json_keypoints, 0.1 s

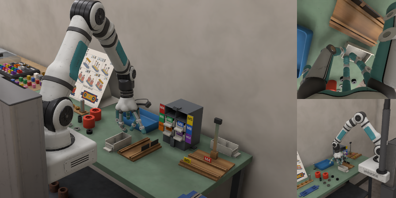R 521 108 67, -6 -14 -99, -89 45 -1, 15, tips 0 -15 146, 113 -37 129, 9 13 147, -9 12 147, -112 -37 129. Base. Camera -561 -976 852, 69 62 -38, 68 -73 4
{"arm": {"points": [528.8, 125.2, 185.9, 537.0, 100.3, 67.5, 505.8, 116.1, 67.2], "thumb": [0.0, -15.4, 146.5], "index": [112.8, -36.7, 129.0], "middle": [8.8, 13.1, 147.1], "ring": [-9.1, 12.5, 146.9], "little": [-112.3, -36.6, 129.0]}, "base": [0.0, 0.0, 0.000]}

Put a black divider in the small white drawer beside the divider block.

{"arm": {"points": [532.3, 119.8, 189.0, 534.0, 94.0, 70.5, 508.4, 117.9, 70.2], "thumb": [0.0, -16.0, 146.0], "index": [112.1, -36.1, 129.6], "middle": [8.6, 13.0, 147.1], "ring": [-9.8, 13.3, 147.2], "little": [-112.1, -36.8, 129.4]}}
